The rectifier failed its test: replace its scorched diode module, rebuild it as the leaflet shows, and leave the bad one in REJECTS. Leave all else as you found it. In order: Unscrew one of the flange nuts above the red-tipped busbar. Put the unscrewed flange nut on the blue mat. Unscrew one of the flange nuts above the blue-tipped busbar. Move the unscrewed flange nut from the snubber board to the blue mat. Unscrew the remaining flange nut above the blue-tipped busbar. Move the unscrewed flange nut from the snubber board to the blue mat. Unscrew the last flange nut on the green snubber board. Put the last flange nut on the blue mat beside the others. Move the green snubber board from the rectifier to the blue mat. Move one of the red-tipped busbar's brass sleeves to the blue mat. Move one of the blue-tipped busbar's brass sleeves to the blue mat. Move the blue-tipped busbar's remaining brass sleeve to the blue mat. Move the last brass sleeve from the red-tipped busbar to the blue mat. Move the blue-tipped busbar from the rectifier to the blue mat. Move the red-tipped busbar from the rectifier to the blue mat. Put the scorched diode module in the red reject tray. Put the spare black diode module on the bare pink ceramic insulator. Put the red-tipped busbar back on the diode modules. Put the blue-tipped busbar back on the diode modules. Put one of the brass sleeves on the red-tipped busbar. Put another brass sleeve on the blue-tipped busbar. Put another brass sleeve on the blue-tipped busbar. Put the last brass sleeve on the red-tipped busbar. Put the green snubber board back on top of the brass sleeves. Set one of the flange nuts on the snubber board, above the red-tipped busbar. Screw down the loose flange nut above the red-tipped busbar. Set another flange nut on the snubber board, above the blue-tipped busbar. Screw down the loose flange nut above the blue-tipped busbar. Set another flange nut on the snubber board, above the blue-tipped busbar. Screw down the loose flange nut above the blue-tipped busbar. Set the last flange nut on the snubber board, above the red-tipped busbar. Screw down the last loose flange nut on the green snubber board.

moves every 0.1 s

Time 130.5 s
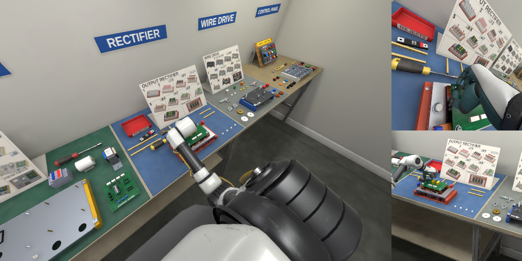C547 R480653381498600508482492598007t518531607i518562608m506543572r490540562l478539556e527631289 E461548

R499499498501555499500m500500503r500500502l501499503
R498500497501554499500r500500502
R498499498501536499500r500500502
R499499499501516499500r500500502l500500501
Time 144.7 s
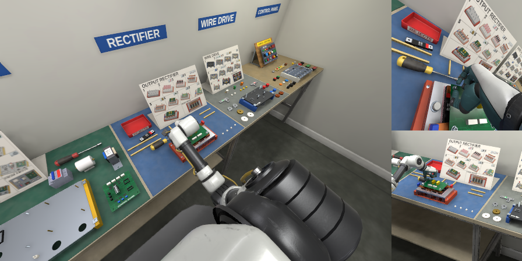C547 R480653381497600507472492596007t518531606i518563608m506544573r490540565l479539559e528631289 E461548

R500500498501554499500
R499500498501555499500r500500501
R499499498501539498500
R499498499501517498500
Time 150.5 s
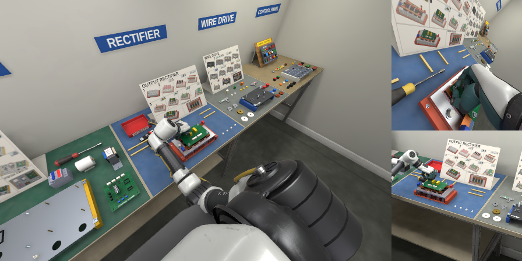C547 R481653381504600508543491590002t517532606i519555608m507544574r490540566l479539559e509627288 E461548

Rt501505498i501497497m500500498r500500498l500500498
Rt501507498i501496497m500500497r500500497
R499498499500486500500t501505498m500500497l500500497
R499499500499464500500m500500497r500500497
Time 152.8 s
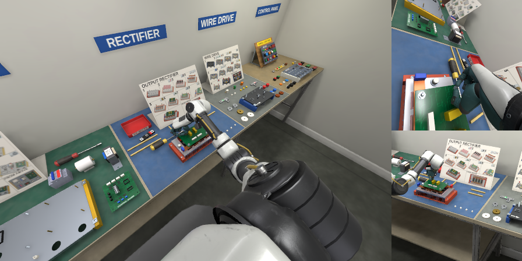C547 R478653381491600499400491495001t517534606i518557609m507544568r490541560l478541555e543617315 E461548

R500498498t500495501i499505499
Rt500496499
Rt500497500
hold
hold
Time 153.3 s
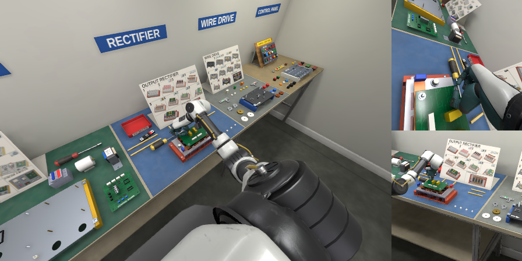C547 R478653381492600499400491496007t517531606i518562608m507544568r490541561l478541555e543617316 E461548

R502498500500512500500t500498500
R502497500501533500500
R502497498501547500500
R501496497501550501500t500500501i500501500m500500501r500500501l500500501
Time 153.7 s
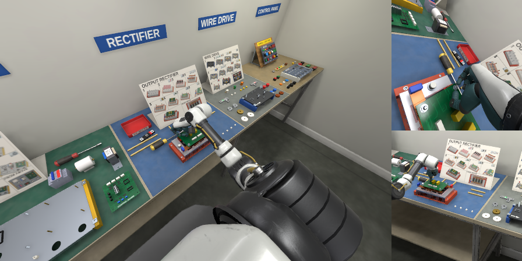C547 R479653381493600503406492534009t517529606i518562608m507544568r490541561l478541555e547622307 E461548

R499496497501548500500t500502500m500500503r500500502l500499502
R499498498501548500500t500502500m500500504r500499503l501498503
R499499499500548500500m499500504r500499503l501499503
R500500498500549499500r500500502
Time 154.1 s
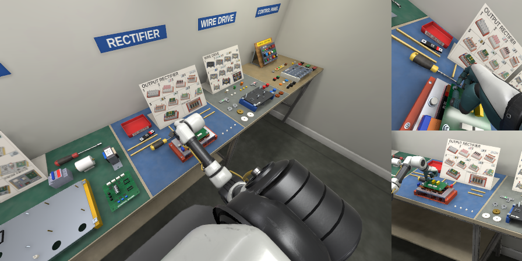C547 R480653381495600507450492586007t517531606i518563608m507544572r490540564l479539558e535630293 E461548

R500499498500550499500m500500502r500500502
R499500497501553499500m500500501l500500501
R499501497501555499500
R498500497501546498500r500500501
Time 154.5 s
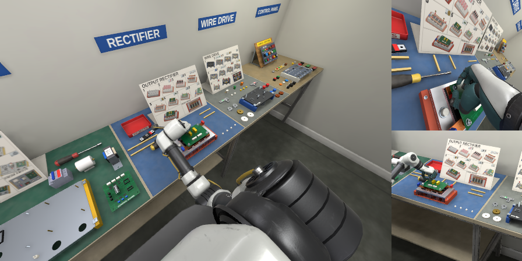C547 R481653381501600508522492597007t517531606i518563608m506543574r490540566l478539559e514629287 E461548

R498498499500525498500
R499498499500508499500
hold
hold
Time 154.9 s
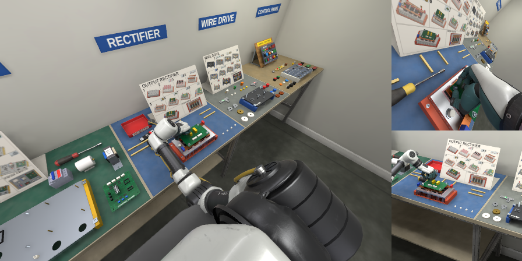C547 R481653381504600508543491590007t517531606i518563608m506543574r490540566l478539560e509627288 E461548

Rt500505501i500495500
hold
Rt500504500i501495500
Rt500498499i501494499
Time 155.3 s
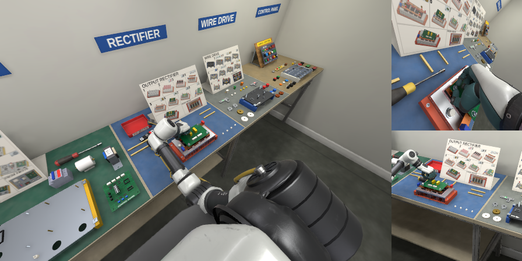C547 R481653381504600508543491590001t517534607i518558608m506543574r490540566l478539560e509627288 E461548

hold
Rt500500499i500498499
Rt501506497i501494496m500500498r500500498l501500498
R499499498t502511495i502491494m500500497r500500497
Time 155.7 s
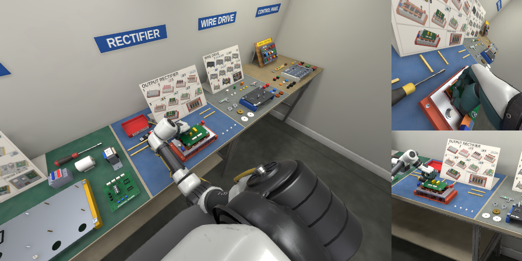C547 R481653381504600508543491590002t517533606i519556608m506543573r490540566l479539559e509627288 E461548

R499499499500490500500t502512494i503489493m500500497r500500497l501500497
R499500500499468500500t502513494i503487492m500500497r500500497
R499500501499452500500i499488493m500500497r500500497l501500497
R500499500500447500500t503511495i497490494m500500497r500500497
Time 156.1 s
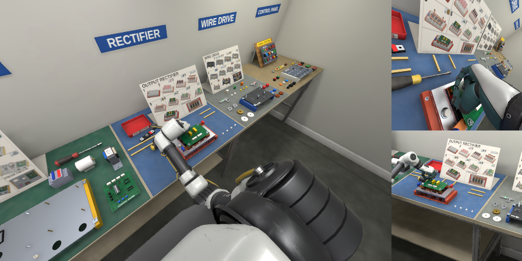C547 R480653381501600508506492600001t517534606i519556608m506544569r490540562l479539556e517630287 E461548

R501500500501447500500t502513493i502487492m500500497r500500497l500500498
R500500500500449501500m500500497r500501497l500500498
R499500500500451500500m500500497l500501498
R499500500500453500500m500500497r500501498l500501498
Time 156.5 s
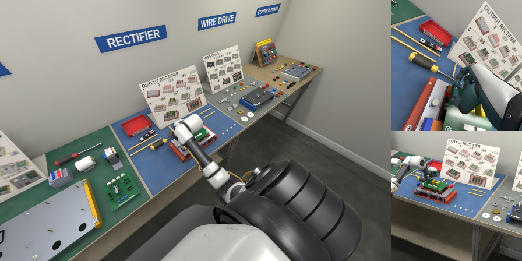C547 R479653382495600507438492578000t518534606i522556608m506544565r490540558l479540553e537629295 E461548

R500500500500452500500
R499500500499451500500m500501498r500501499l500501499
R499500499499449500500
R499499499500455501500
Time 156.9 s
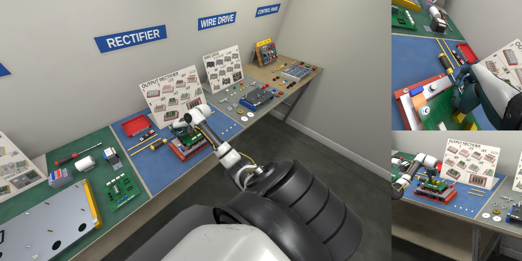C547 R478653381493600502402493519001t517534606i521556608m506544563r490541557l478541552e545620311 E461548

R499499499500473502500r499501499l500501499
hold
hold
hold
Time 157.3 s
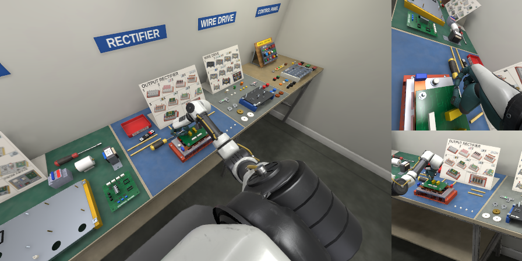C547 R478653381491600500401491496001t517534606i521556608m506545562r490542556l478542551e543617315 E461548

Rt502508496i499492495
Rt500501499i499499499
Rt500498500i500502500
Rt500496500i502504500
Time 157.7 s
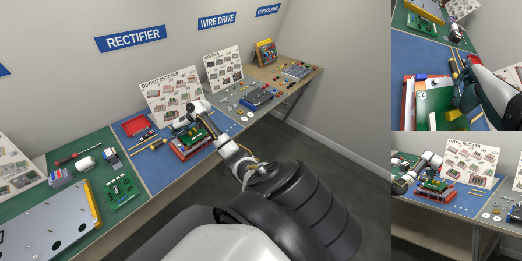C547 R478653381491600500401491496002t517534606i520556608m506545562r490542556l478542551e543617315 E461548

Rt500495501i501504500
Rt500498500i501504500m500500501r500500501l500500501
Rt500498500
hold
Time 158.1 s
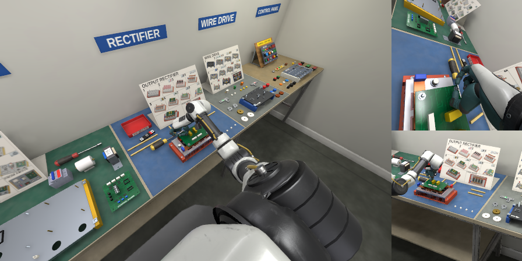C547 R478653381491600499401491496007t518531606i522561608m506545563r490542557l478542551e543617315 E461548

R501498499500508499500
R502497500500528499500
R502497499500545500500
R501496497501550501500t500501500i499501500m500499503r500500502l501498502
